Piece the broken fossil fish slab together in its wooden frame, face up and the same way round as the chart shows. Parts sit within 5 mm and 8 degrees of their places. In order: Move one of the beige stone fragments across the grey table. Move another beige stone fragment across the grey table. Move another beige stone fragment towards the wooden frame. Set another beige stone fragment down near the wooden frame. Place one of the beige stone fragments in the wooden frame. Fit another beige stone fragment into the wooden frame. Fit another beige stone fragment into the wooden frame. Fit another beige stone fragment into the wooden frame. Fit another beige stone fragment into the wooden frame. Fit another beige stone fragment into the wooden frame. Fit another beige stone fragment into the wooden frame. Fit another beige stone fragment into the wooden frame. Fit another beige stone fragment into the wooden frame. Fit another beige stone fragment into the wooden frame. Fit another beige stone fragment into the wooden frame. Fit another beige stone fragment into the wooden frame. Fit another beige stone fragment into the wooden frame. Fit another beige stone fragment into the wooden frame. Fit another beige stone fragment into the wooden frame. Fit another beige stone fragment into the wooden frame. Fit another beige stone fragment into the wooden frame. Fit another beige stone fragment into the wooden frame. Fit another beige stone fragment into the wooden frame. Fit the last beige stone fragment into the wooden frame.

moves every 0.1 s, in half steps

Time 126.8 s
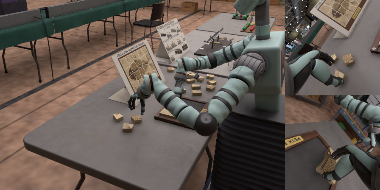C526 R546679589500600501458501409046t511510604i519569605m504568605e603646663 L494670551500600501567501426051t513493605i518429606m503430605e560646484

R501502476497488501500
R502498492500494500500t503518498i499488499m499494499 L504496502
R504496497500498500500
hold
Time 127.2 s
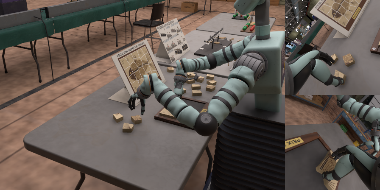C526 R546679585500600500463500407046t512510604i518569605m503568605e602646660 L494670551500600501567501426051t513493605i518429606m503430605e560646484

hold
hold
hold
R503496504
hold
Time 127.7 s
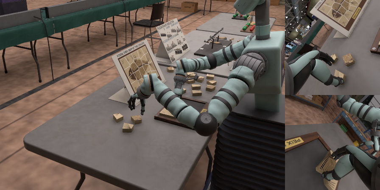C526 R546679585500600500463500407046t513510604i518569605m503568605e602646661 L494670551500600501567501426051t513493605i518429606m503430605e560646484

R503496504
hold
hold
hold
R503500499502500501500
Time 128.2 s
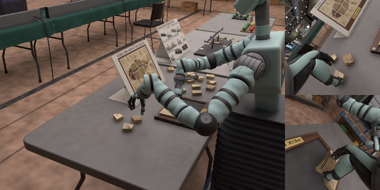C526 R546679586500600500463500407046t513510604i518569605m503568605e602646661 L494670551500600501567501426051t513493605i518429606m503430605e560646484

R501504498504500502500
R500510500504500502500e501510489
R500514500
R500510500
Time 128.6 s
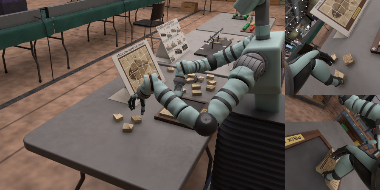C526 R546682585499600502463502407046t513510604i518569605m503568605e602648659 L494670551500600501567501426051t513493605i518429606m503430605e560646484

R500502500
R501498498
R500498500499500502500
R501502503488500505500
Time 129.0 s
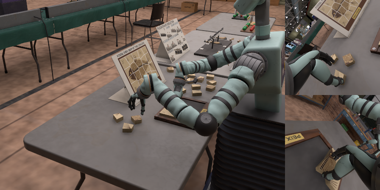C526 R545683585499600502463501407046t513510604i518569605m503568605e602649659 L494670551500600501567501426051t513493605i518429606m503430605e560646484

R503504506479500510500
R504504509477500510500
R504506509478500509500
R505502507483500507500
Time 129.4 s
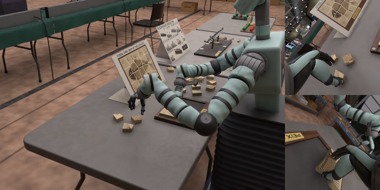C526 R546685586492598484464482408046t513509605i518568605m503567605e610656662 L494670551500600501567501426051t513493605i518429606m503430605e560646484

R503502506488500505500t500514498i499491499m500496499
Rt500505500i500497500m500499500
Rt500499500i500501500m500501500
Rt500499500i500501500m500501500
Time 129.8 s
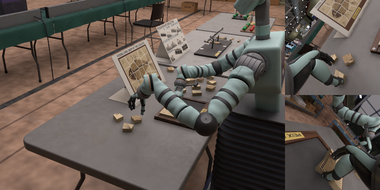C526 R546686587490598480465478409049t513508605i518570606m503568605e612658662 L494670551500600501567501426051t513493605i518429606m503430605e560646484

Rt500498500i500502500m500502500
Rt500498500i500502500m500503500
Rt500495500i500505500m500506500
Rt500495500i500505500m500506500
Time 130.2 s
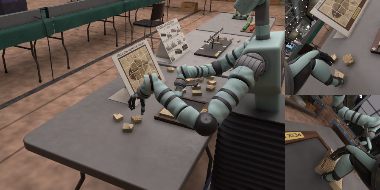C526 R546686587490598480464478409056t513505605i518573606m503573605e612658662 L494670551500600501567501426051t513493605i518429606m503430605e560646484

hold
hold
R503496499
R501496494
R498494490
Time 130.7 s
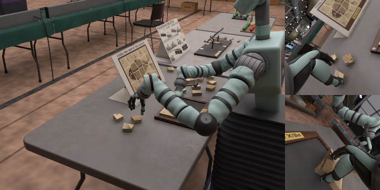C526 R545685586490598480465478409061t513502605i518576606m503576605e612658662 L494670551500600501567501426051t513493605i518429606m503430605e560646484

R498494490
R499496493
R500496496t500501500
hold
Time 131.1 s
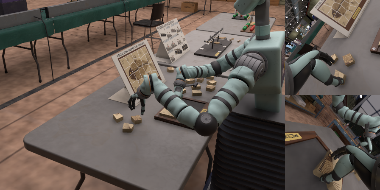C526 R545685584490598480465478409062t513501605i518576606m503576605e611657661 L494670551500600501567501426051t513493605i518429606m503430605e560646484

R504498502
R506498505t500502500
R504496505
Rt500501500
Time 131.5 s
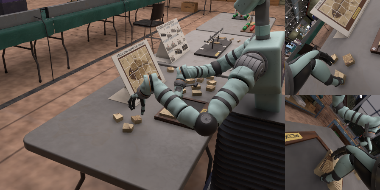C526 R545685585490598480464478409061t513503604i518576606m503576605e611657661 L494670551500600501567501426051t513493605i518429606m503430605e560646484

hold
hold
R504490502
R504480505
R510472519503496499500
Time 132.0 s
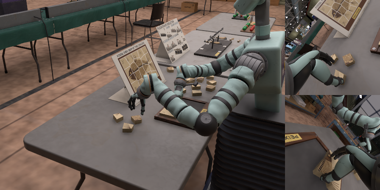C526 R545684585490598480464478409060t513503604i518576606m503576605e611657662 L494670551500600501567501426051t513493605i518429606m503430605e560646484

R520466540505492498500t500503500i500498500m500497500
R531466561507488499500t500505500i500496500m500495500
R540474579510486498500t500505500
R545484591512484495500t500504500i500496500m500496500
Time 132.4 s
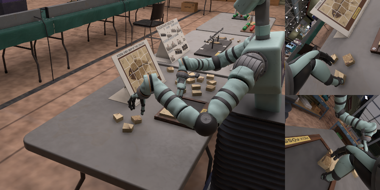C526 R550678595492598484470482406054t513506604i518573606m503572605e613652673 L494670551500600501567501426051t513493605i518429606m503430605e560646484

R547492596514482494500t500503500i500499500m500499500e532474560
R547496596514482494500t500509500i499495500m501497500
R546498594513484493500t500501500i500499500m500499500
R545498596512484495500t500499500
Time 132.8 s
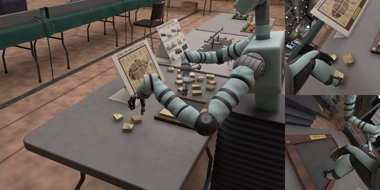C526 R561677619497600494483494402044t513513605i518569606m503569605e622646687 L494670551500600501567501426051t513493605i518429606m503430605e560646484

R547498596510484494500m500501500
R547498596507484495500
R549498597504482497500
R549498597504482497500
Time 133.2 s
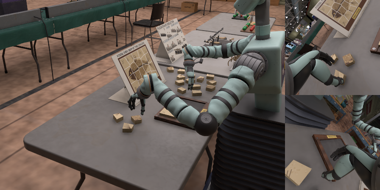C526 R569677638499600499494499400048t513510605i518570606m503570605e634640697 L494670551500600501567501426051t513493605i518429606m503430605e560646484

R549500597501484498500e554482530
R547508596501484498500
R546516594501484498500
R539520581501484498500
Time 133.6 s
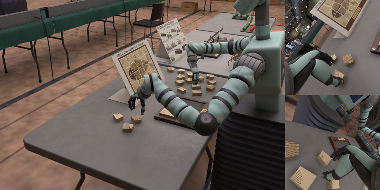C526 R581679661499600500508500400048t513509605i518570606m503570605e646636703 L494670551500600501567501426051t513493605i518429606m503430605e560646483

R531522566501484498500
R520516540501488498500
R510510516502492501500
R504504505
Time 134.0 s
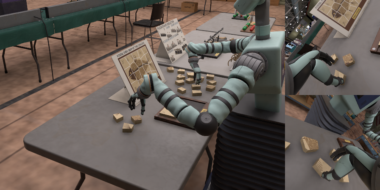C526 R585683671499600500517500401048t513509605i518570606m503570605e650635704 L494670551500600501567501426051t513493605i518429606m503430605e560646484

hold
R503498499501500498500
hold
R503500499
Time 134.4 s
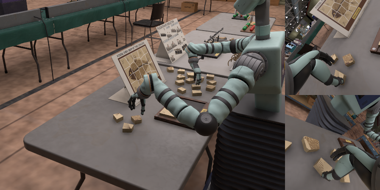C526 R585683671500600500517500401048t513509605i518570606m503570605e650635704 L494670551500600501567501426051t513493605i518429606m503430605e560646484

R502510501
R502522501
R502528501
R502524501t500503500i500498500m500497500
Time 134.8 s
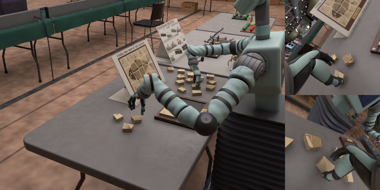C526 R585687671500600500517500401048t513509605i518570606m503570605e649638703 L494670551500600501567501426051t513493605i518429606m503430605e560646484

R503514499t500509500i500492500m500492500
R503504499500500500500t500512500i500488500m500488500
Rt500511500i500488500m500489500
Rt500504499i500497499m500498499
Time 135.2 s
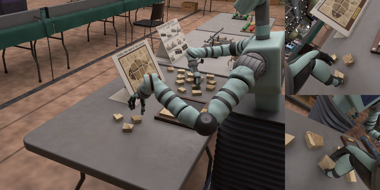C526 R585690671500600500517500402030t513518605i518560606m503560606e650639703 L494670551500600501567501426051t513493605i518429606m503430605e560646484

Rt501509498i499496499m500498499
R502500501t501516495i499492497m500496498
Rt501517495i499490497m500495498
Rt501516496i500489497m500493498
R501496498
hold
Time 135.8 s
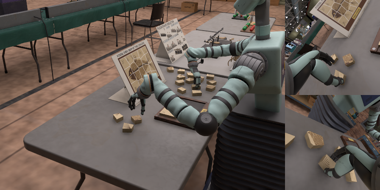C526 R585690671500600500517500402027t513520604i518560605m503560605e649639703 L494670551500600501567501426051t513493605i518429606m503430605e560646484

R503492499t501516496
R503482499
R498470495500506500500
R493460487500514500500
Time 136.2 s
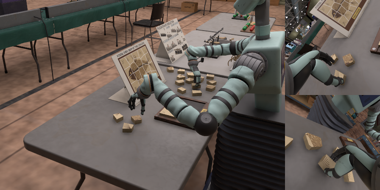C526 R585687671500600500516500401027t513520604i518559605m503560605e650637703 L494670551500600500567501426051t513493605i518429606m503430605e560646484

R486456475500528500500
R476456458500542500500
R469462448499552502500
R464472443499554502500
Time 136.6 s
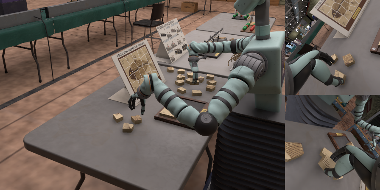C526 R580678662500600501486501401027t513520604i518559605m503560605e650635704 L494670551500600500567501426051t513493605i518429606m503430605e560646484

R462484439499554502500e486520488
R462494438499556502500
R464496439499556502500
R462496438499554502500
